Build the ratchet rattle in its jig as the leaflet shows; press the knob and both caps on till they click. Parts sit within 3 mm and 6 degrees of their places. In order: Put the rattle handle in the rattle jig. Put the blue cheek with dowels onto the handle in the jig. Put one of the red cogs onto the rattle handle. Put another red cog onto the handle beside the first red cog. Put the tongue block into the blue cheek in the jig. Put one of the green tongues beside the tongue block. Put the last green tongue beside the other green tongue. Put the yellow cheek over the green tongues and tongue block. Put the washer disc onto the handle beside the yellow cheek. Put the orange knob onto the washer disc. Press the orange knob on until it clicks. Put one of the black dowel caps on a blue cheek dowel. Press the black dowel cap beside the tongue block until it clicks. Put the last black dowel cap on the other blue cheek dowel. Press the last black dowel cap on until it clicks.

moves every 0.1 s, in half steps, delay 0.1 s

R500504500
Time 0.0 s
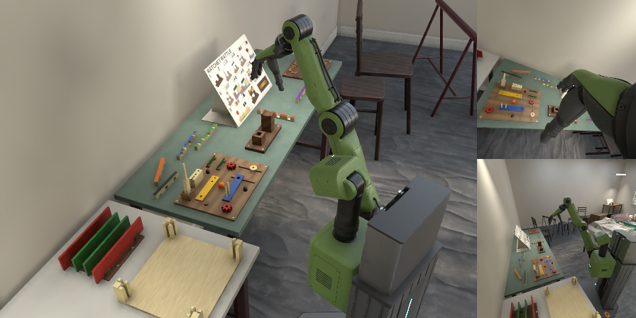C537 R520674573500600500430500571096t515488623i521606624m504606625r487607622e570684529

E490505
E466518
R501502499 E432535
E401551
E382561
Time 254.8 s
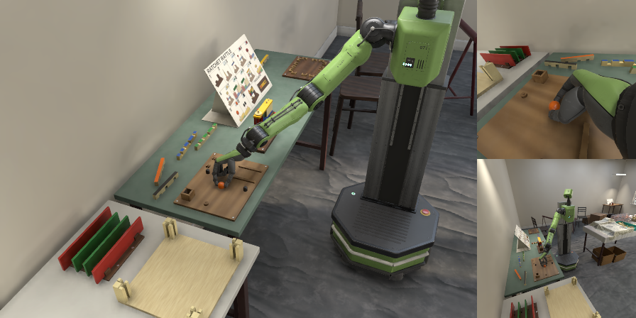C537 R477781576480577439405500531010t515529624i515564626m507544566r490541558e566732644

hold
R501488498m500501499r500502499
R501470498502502501500
R506450496501502503500
R517438490
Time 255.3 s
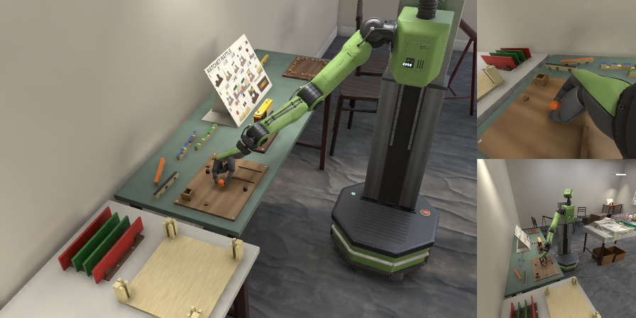C537 R477776576479577440405500532010t515529624i515564626m507544563r490544555e566732645

R540432475501498503500
R561434462502494501500
R574438461500492500500
R580442468500492500500
R587444477500492500500
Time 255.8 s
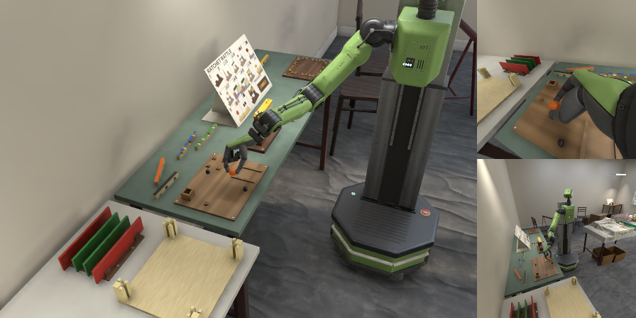C537 R491758569481577439404498528010t515529624i515564626m507545563r490544555e568736650

R591446483501492498500
R593448490501492498500
R594450498499492497500
R595454506499492497500
R594456513499492497500
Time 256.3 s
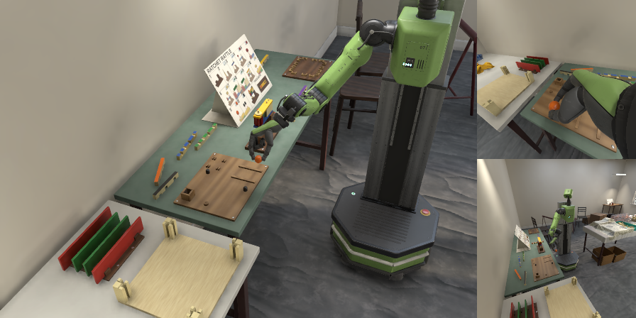C537 R515743568485577438402499522010t515529624i515564626m507545563r490544555e573741653

R596458520501492498500
R592462525501494498500
R582470527499494497500
R567478525
R540488514501496498500
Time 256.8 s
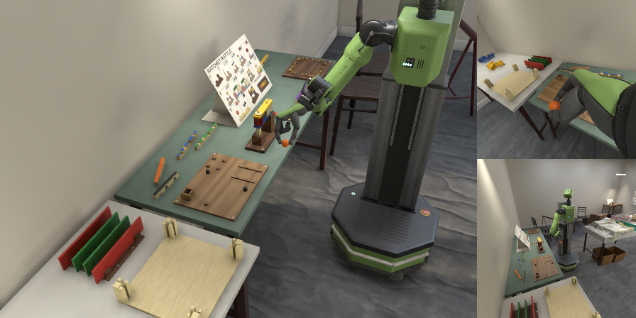C537 R538732575489576436401500516010t515529624i515564626m507545563r490544555e577745657

R514498502
hold
hold
hold
hold
hold
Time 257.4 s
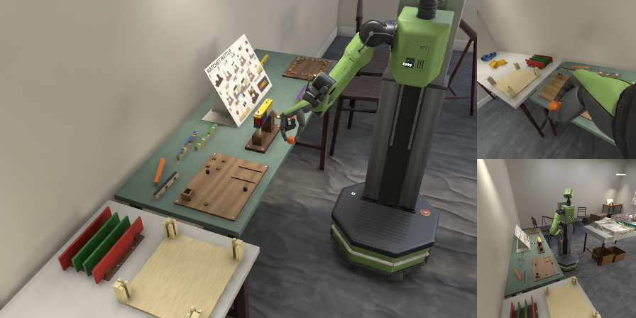C537 R541731576491577437401500515010t515529624i515564626m507545563r490544555e578746657

hold
R502502501
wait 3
B500500497
B500500486
B500500469
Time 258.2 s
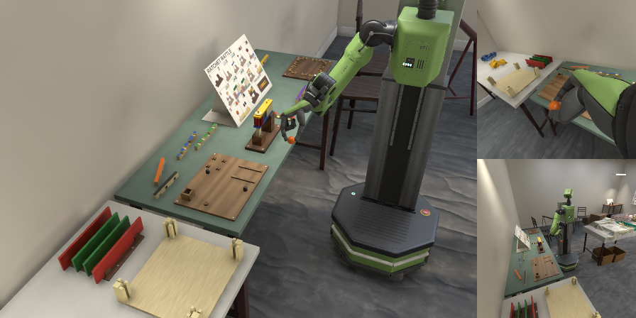C537 R541731576491577437401500515010t515529624i515564626m507545563r490544555e578746657

B500500453
R499502504 B500500441
B500500434
B500500430
B500500430
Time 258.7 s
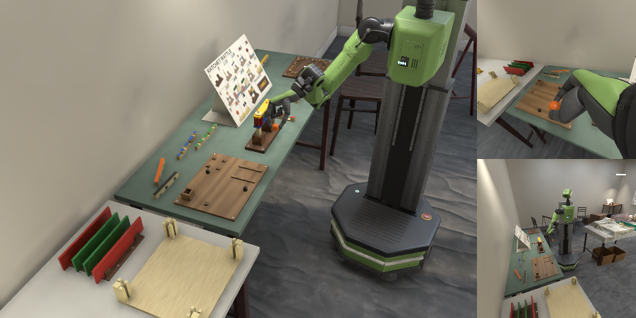C537 R527731601479577439405500532010t515529624i515564626m507545563r490544555e578746674

B500500435
R500500500500500500500 B500500443
B500500455
R500502498 B500500469
B500500485
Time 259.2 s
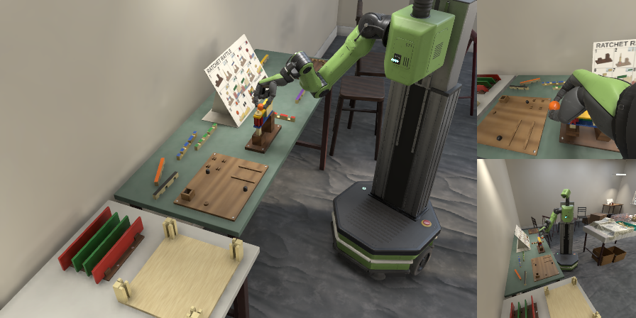C537 R517731633467577445414500552010t515529624i515564626m507545563r490544555e582746695

R500502496
hold
hold
hold
R499502512500506500500
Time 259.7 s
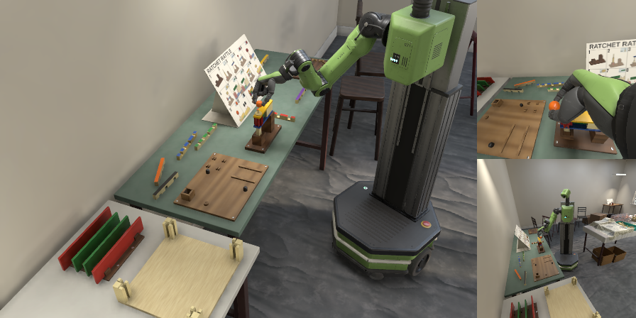C537 R516731639465577446416500555010t515529624i515564626m507545563r490544555e583746697

R497504524498512498500
R497510528498514498500
R497518526498512498500
R499526518498508498500t500508498
R500530508
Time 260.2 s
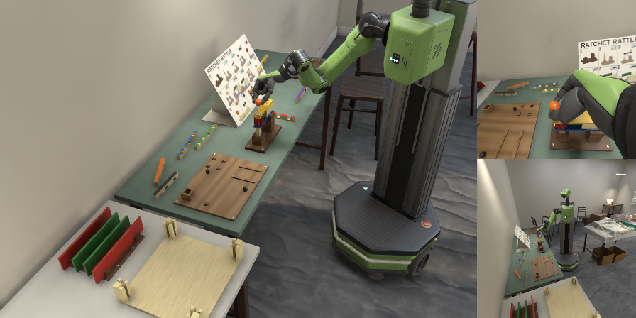C537 R515733645462577448422502562010t515529624i515564626m507545563r490544555e583745702

R500526502
R500520500
R500512500500500500500
hold
hold
